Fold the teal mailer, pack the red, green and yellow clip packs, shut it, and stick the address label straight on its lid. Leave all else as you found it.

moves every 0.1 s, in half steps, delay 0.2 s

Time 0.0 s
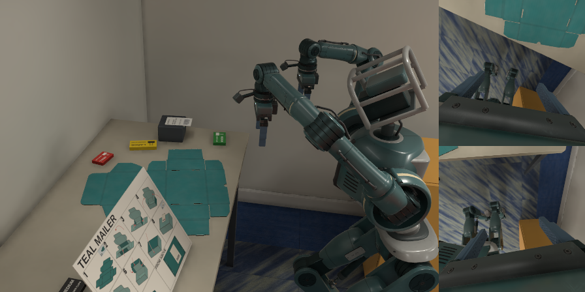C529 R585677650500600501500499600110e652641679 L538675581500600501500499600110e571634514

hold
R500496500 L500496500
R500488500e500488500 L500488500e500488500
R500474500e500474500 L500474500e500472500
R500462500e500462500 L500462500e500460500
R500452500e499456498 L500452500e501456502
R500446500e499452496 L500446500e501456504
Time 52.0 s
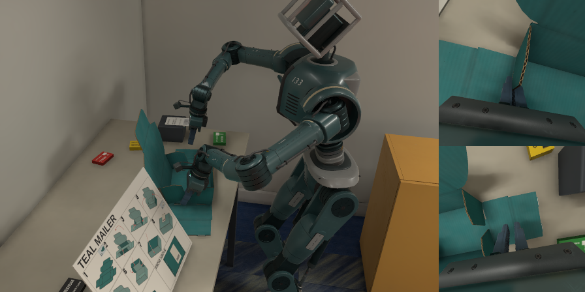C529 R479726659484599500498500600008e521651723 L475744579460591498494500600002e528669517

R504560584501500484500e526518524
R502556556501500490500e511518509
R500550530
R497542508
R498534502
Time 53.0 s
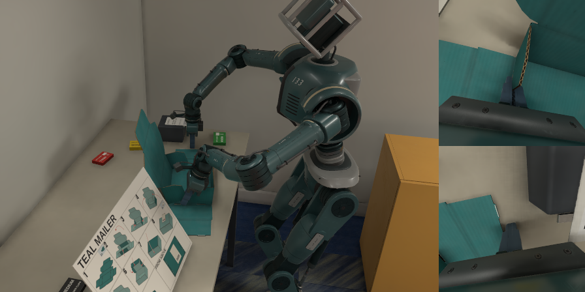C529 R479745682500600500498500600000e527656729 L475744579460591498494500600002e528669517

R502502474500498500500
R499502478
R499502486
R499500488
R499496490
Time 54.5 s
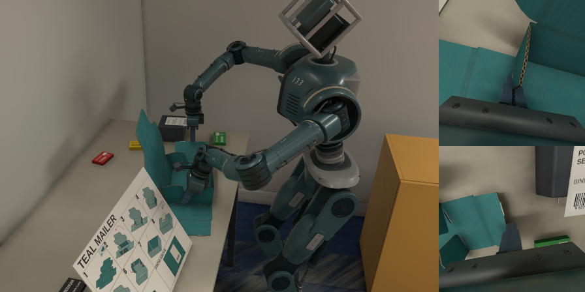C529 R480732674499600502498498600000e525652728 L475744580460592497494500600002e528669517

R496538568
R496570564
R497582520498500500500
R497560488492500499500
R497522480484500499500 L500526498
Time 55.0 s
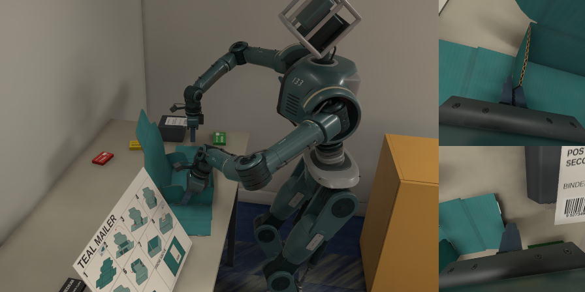C529 R480739681500600500497500600000e528653731 L475744580460592497494500600002e528669517

R499488482474500500500
R499470480466500500500e528492526
R500458472462500499500e528486526
R499452462460500499500e523492520
R497456448462500499500
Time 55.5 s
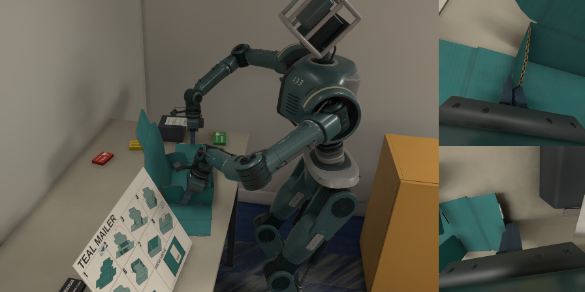C529 R480740677500598480498520598000e531656732 L475744580460592497494500600002e528669517

R498466436466500500500
R498488434476498498500
R500514444488498497500
R498540466508500499500
R499556484526500500500
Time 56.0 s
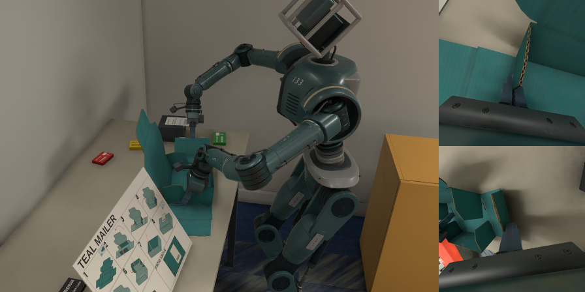C529 R480732663501589454497546589000e534657735 L475744580460592497494500600002e528669517

R499558492536500500500
R498552494534500500500
R498536496522500501500
hold
R500516498504500498500
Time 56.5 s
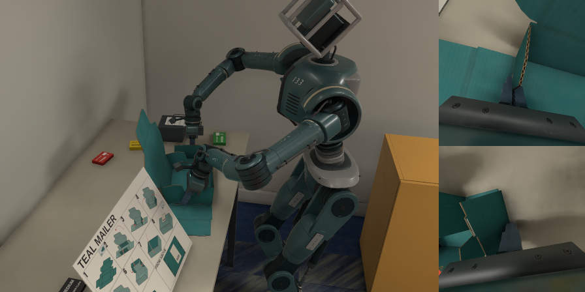C529 R480742660500596474497526596000e525659727 L475744580460592497494500600002e528669517

hold
hold
R500512496
hold
hold
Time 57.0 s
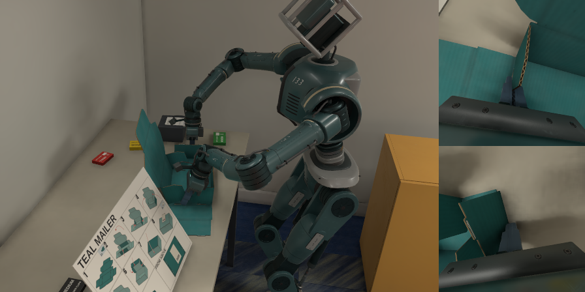C529 R480743660500597476497524597000e524659725 L475744580460592497494500600002e528669517

hold
R501496492488500499500
R499482486476500498500e517494519
R499464478466500498500
R500454468462500497500
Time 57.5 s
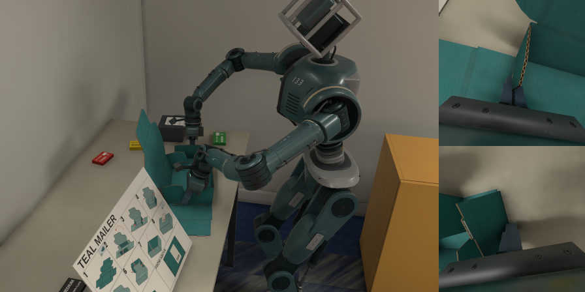C529 R480742660500596471498529596000e525659726 L475744580460592497494500600002e528669517

R501452458460500499500
R501456452460498499514
R499464452462498499500
R499476454468500498528
R501486458476500498500
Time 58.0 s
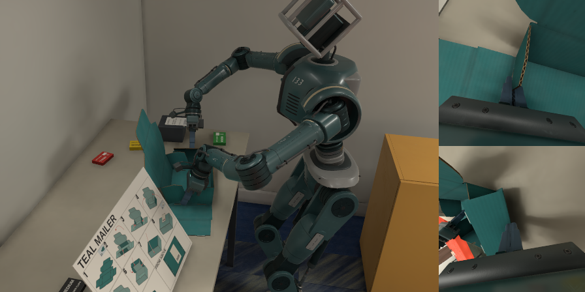C529 R480730653501582442497558582004e531659732 L475744580460592497494500600002e528669517

R501490462482500499524
R500494464
R498498466496500500520
R498504468502500500500
R498508472506500500511
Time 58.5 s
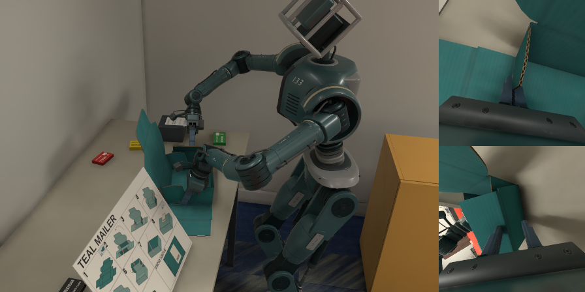C529 R481726643501571429498571571046e531663731 L475744580460592497494500600002e528669517

R498510468510500499500e472488476
R499510462518500499500e462482467
R499504458528500500500e453474457
R499502456536500500500e447466448
R500506462540500499500e446460442
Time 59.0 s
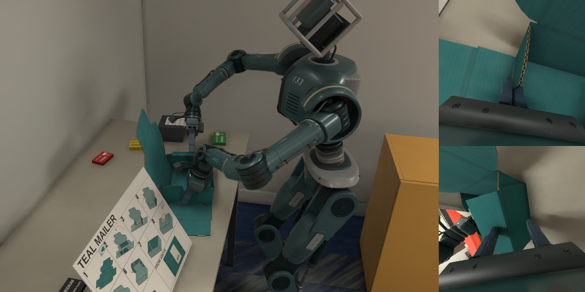C529 R481726636501577436498564577060e526661727 L475744579460592497494501600003e528669517

R500512474540500499500
R501518482542500499500
R501524482542500501500
R499530482542500505500
R501536482544502507500
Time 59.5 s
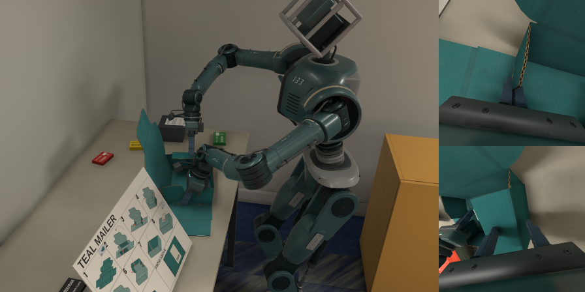C529 R481724632500594465497535593059e515652715 L475744579460592496493501600002e528669517

R501542482544502509500
R501548482542502509500e466490414
R494506498500500498500e500500502 L494506498500500498500
R492506497490500495500
R492510497498502500496
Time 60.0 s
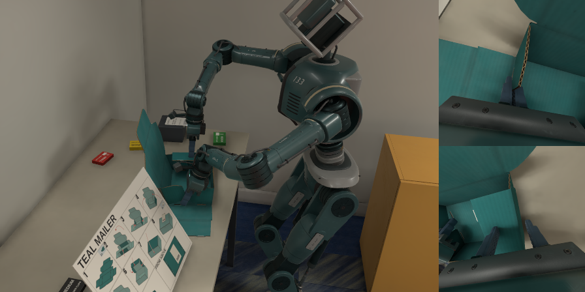C529 R481722632492600495496505600056e508644702 L475744579460592496493501600003e528669517

hold
hold
R502512504484500493495 L502512502502504504500
R503514508469500486500 L502520502502506506500
R503522508461500487500 L502526502503508510500
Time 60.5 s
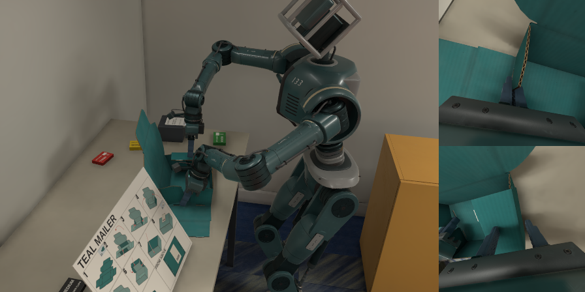C529 R480722631494599488497512599052e509645704 L474744578461592496493501600002e527669517

R500524502460500495500 L502532500503508512500
R498520500474500498500 L502532500503508512500
hold
R500514504
hold
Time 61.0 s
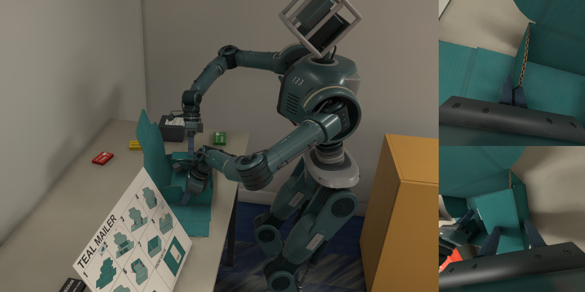C529 R480724631501591459498541591051e515653716 L474744579459591498497500600003e528669516

R500514504506500498495
R498520502520500499500
R498530502536500500494
R498536504544502503500 L502532500501504510500
R498544506546502507500e465482430
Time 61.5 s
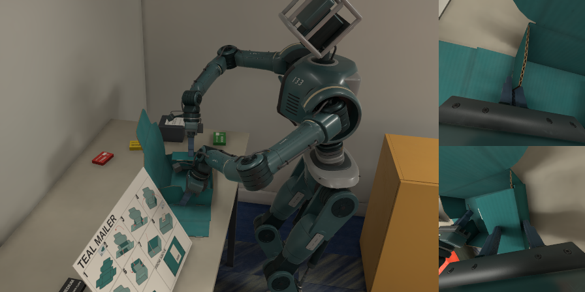C529 R480724631500594465498535594047e515653715 L474744579459591499497500600003e528669516

R497554508545502513500e469488430
R495562512545504517500e473496430
R495564514533504512500
R492506499500500498500 L494506500500500498500
R492508499496500496500
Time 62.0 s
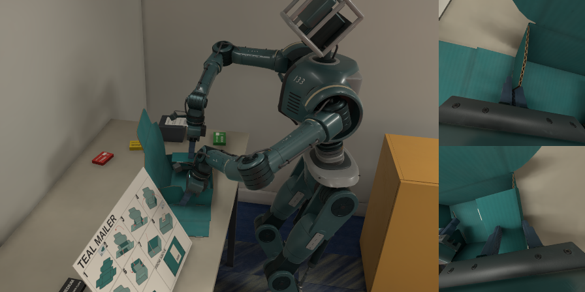C529 R480723629488599493497507600044e508645701 L474744579458591498497500600003e528669516

hold
L500508500
R500510500504500500503
R500510500502500498505
R502510506497500492500 L500512500502504502500
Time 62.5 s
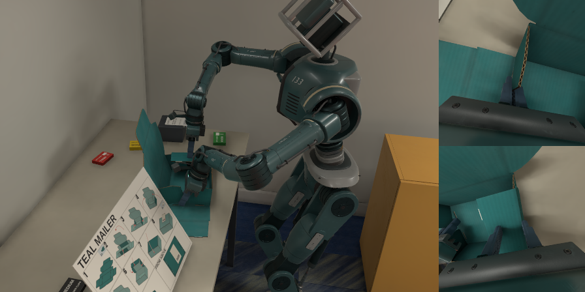C529 R479723629490599491497509600042e508645702 L473744578459591498496501600003e528668516

R505510510487502483504 L500518500502506502500
R507514514479502483500 L500524500502508504500
R505516510471500488500 L500530500
R501520508466500494500 L500532498502506506500
R500520504466500498500
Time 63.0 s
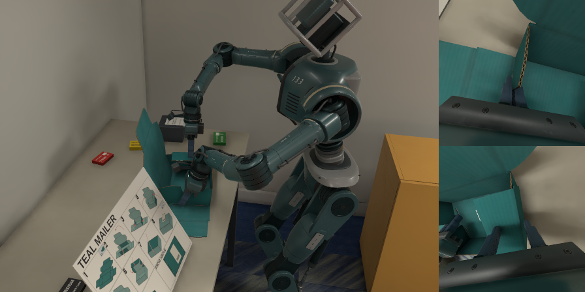C529 R480723631499598480499520598050e510647706 L473744579459591499499500600003e528668516

R500518504476500498500e520520529
hold
hold
hold
L498502500500500500500
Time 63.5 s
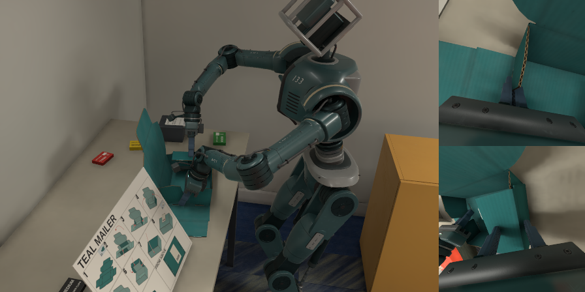C529 R481725631500591459499541591051e516653716 L473744579459591500499500600003e528668516

hold
hold
hold
hold
L500500500500500500500
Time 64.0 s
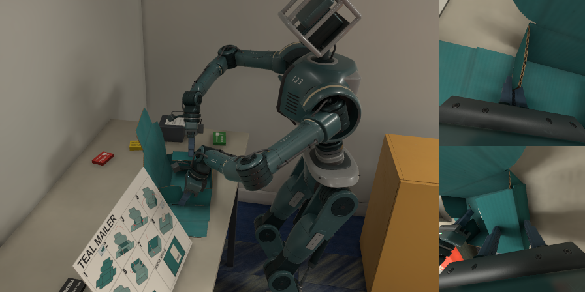C529 R481725631500591459499541591051e516653716 L473744579460592499499500600003e528668516

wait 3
R500512506504500500494 L498500500500500500511
R502516506504502500500
R505520508506504498491
R505524510508504499500
R507530513512504499500
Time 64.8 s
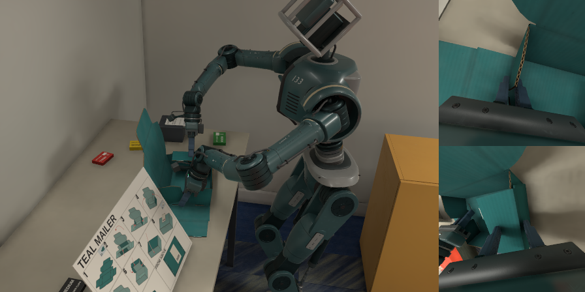C529 R481725631499591459500541591047e516653716 L473744579460592499499500600013e528668516

R505534512514502501491
R505540514518500501500
R505546516522500501487
R498502500500500500500
hold
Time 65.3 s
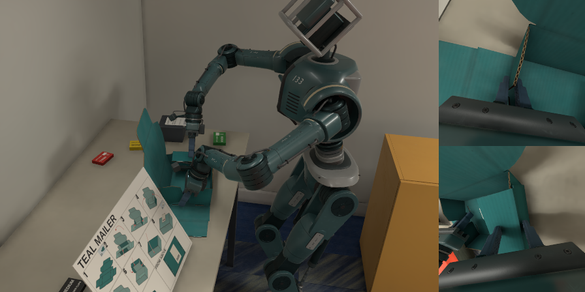C529 R481725631496593463500537593046e515652715 L473743578460591499499500600013e528668516

R498506500
hold
hold
hold
L498500496500504500486
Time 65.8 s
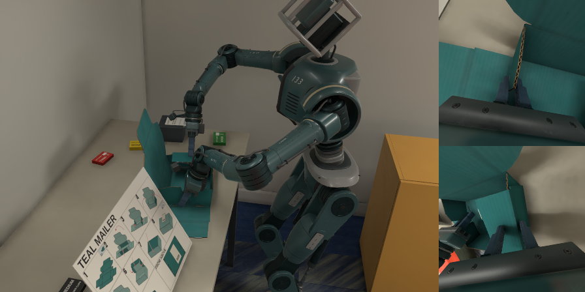C529 R480724631496592462501538592034e516652716 L473744579460592499499500600013e528668516

L499500492500508500500
L499502492
L500504498
L500514500
R500504504502500500508 L500524500
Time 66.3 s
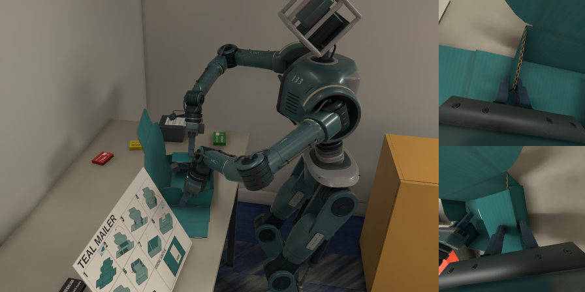C529 R480725631496592462501538592034e515652716 L473743577460592501502500600012e529667515

R503492512506500500500 L500526500
R503478520510500503500
R500464526516502505494
R496456526522502507488
R491450519528502508500e489450483
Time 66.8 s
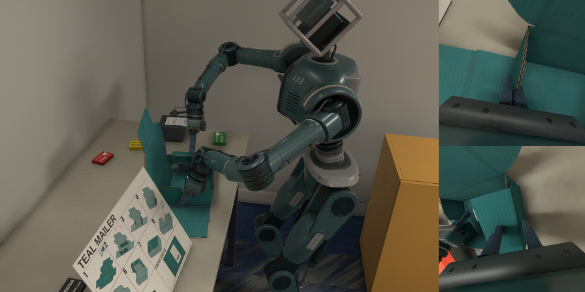C529 R481721634494594466500534594042e516650717 L473744577459591500502501600002e529668515

R487448511534502508496
R484444499537504510500
R485448489537506510500
R489468489526504508500
hold
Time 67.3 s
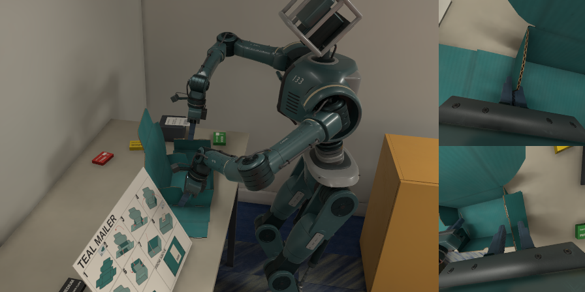C529 R479708637485599493501507600026e512638711 L473744577460591500502501600002e529668515

R496502500
hold
R496506498500500496500
R488530497503500484500
R478556495506498472500
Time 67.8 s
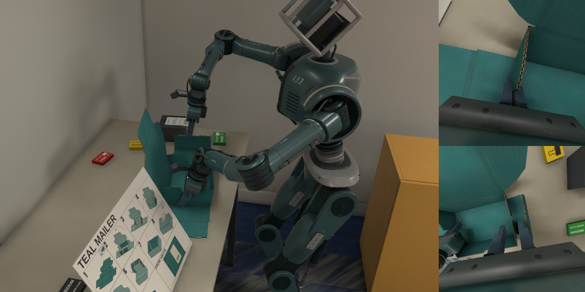C529 R479705636483598501502499600026e510634705 L473744577460591500502501600002e529668515

R474572494508498464500
R474570494508498464496e478546438
R482564497505500478500e485536453
R490556497
R496554500500500500500
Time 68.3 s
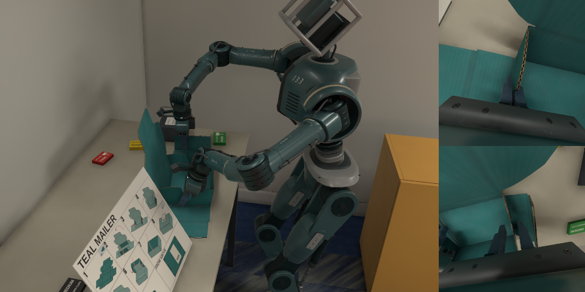C529 R474719635508599507500493600022e505643694 L473744577460591500502501600002e529668515

R496548500
R498532500
hold
hold
R498502500500500500478
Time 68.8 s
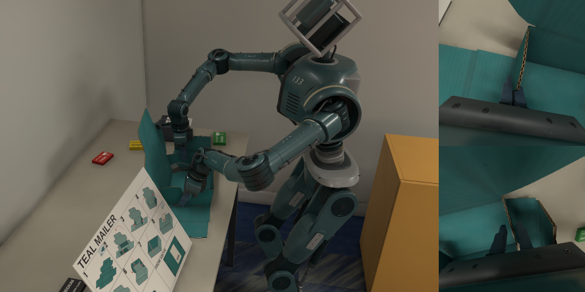C529 R473730635509599508500492600022e505650691 L473744577460591500502501600002e529668515

hold
hold
hold
hold
hold
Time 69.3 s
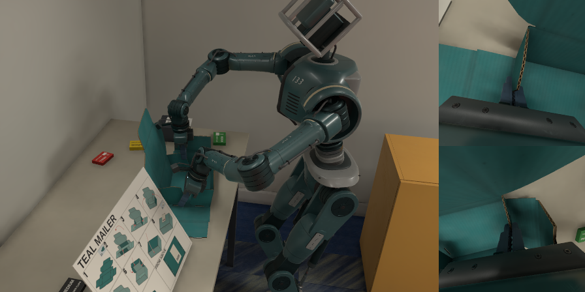C529 R474730634509599507500493600003e505650691 L473744577460591500502501600002e529668515

L500524502502502500518
hold
hold
L500524494498500500500
R498504502
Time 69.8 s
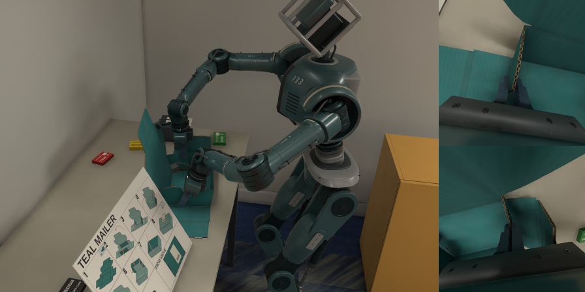C529 R473730634509599506501494600003e505650691 L473744579460592502503499600018e529668515

R504512502504500502500
R510522501504500506500
R514530503505500514500
R516536503507500522500
R514538503506498526500
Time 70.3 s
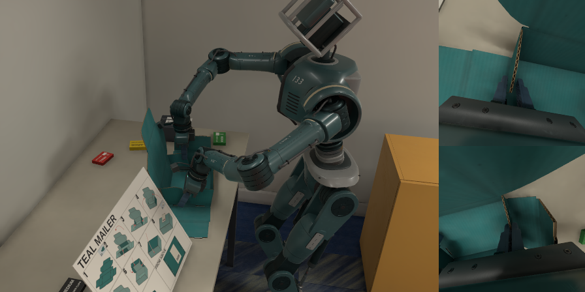C529 R474730634504600506501494600003e505650693 L473744579460592502503499600019e529668515

R510536503504498526500e500498500
R504530502
R500524504504500500500 L503518488498498500517
L509496489
L519472487498496502524
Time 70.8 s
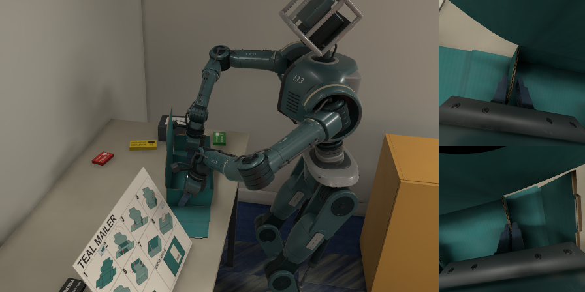C529 R478734634483598506502494600003e506648695 L473744579460592502503499600019e529668516

L538462495
L558470498e520486469
L570494499e522498473
L562514500e519508481
L540530499
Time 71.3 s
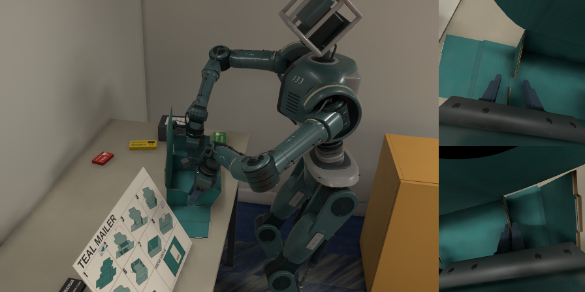C529 R478734634484598506502494600003e506648696 L483737577459591501502500600044e532666510

R500520504 L510532499
L484524501
L466512502500500500492
L454506501
L448506501500500500489
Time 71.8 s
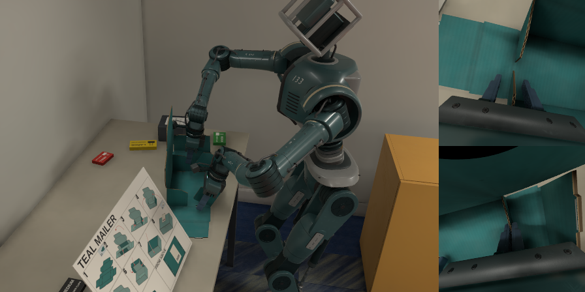C529 R478734634484598506502494600003e506648696 L488743577459591501502500600043e534668509

L448508501
L454510501500500500494
L470518500e489500513
L484526499
L492526499
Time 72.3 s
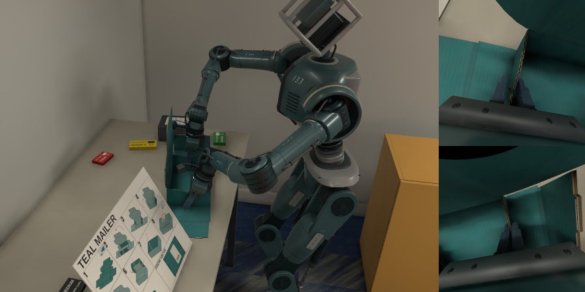C529 R478734634484598506502495600003e506648696 L477744577459591501501500600022e531669513

L492528497
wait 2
L496516500500498496500
L498508500501498492478
L500506502
L500506502500500498500
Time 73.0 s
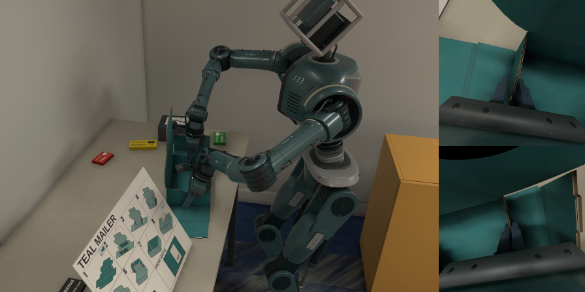C529 R478734634484598506502495600003e506648696 L477744577460592500501500600022e530668514

hold
hold
hold
R500520504504500496511
R500514504 L500516504
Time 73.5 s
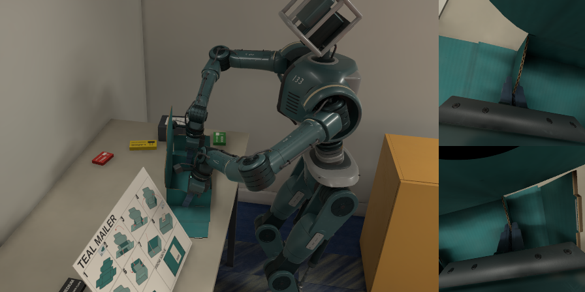C529 R478734634484598506502495600003e506648696 L477744577463593500500501600003e530667514

R498500502504500498512 L500526502
hold
R498494498
R498482500498500498500
R500460500496500498495
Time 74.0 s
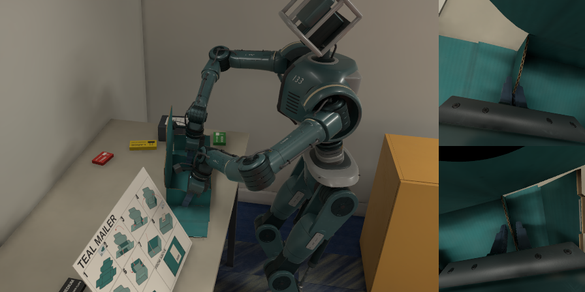C529 R478735635484598508502493600019e506648695 L476744577463593500500500600003e529668515

R502430500494498496500
R504410500492498495500e512452533
R504398500490498495500e516448537
R506400506486498493486e521452543
R506426530477498490500
